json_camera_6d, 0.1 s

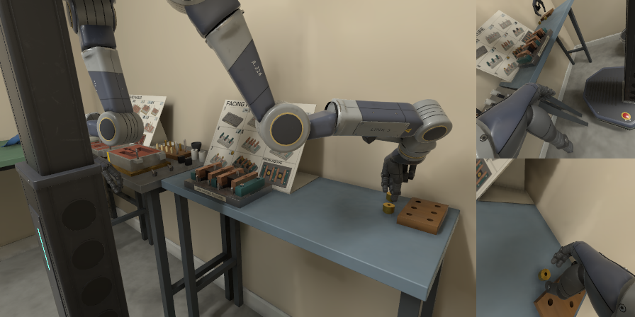R 402 87 750, 4 95 30, 23 -30 93, 37, tips 15 21 125, 23 73 126, 6 73 125, -10 40 66, -22 39 60. L -463 106 961, 4 95 30, -100 4 1, 96, tips 15 12 123, 21 -106 124, 4 -106 125, -13 -107 122, -28 -104 102. Base. Camera 1203, -4 -95 -30
{"right": {"position": [0.402, 0.087, 0.750], "rotation": [-0.973, -0.033, 0.227, 0.226, -0.297, 0.928], "gripper": 0.037, "thumb": [0.015, 0.021, 0.125], "index": [0.023, 0.073, 0.126], "middle": [0.006, 0.073, 0.125], "ring": [-0.010, 0.040, 0.066], "little": [-0.022, 0.039, 0.060]}, "left": {"position": [-0.463, 0.106, 0.961], "rotation": [0.006, 0.298, -0.954, -0.999, 0.042, 0.007], "gripper": 0.096, "thumb": [0.015, 0.012, 0.123], "index": [0.021, -0.106, 0.124], "middle": [0.004, -0.106, 0.125], "ring": [-0.013, -0.107, 0.122], "little": [-0.028, -0.104, 0.102]}, "base": [0.000, 0.000, 0.000]}

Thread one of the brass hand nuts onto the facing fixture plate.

{"right": {"position": [0.401, 0.092, 0.752], "rotation": [-0.973, -0.030, 0.230, 0.228, -0.296, 0.927], "gripper": 0.037, "thumb": [0.015, 0.020, 0.124], "index": [0.023, 0.073, 0.126], "middle": [0.006, 0.073, 0.125], "ring": [-0.010, 0.040, 0.067], "little": [-0.021, 0.039, 0.060]}, "left": {"position": [-0.463, 0.106, 0.961], "rotation": [0.006, 0.297, -0.955, -0.999, 0.042, 0.007], "gripper": 0.096, "thumb": [0.015, 0.012, 0.123], "index": [0.021, -0.106, 0.124], "middle": [0.004, -0.106, 0.125], "ring": [-0.013, -0.107, 0.122], "little": [-0.028, -0.104, 0.102]}, "base": [0.000, 0.000, 0.000]}
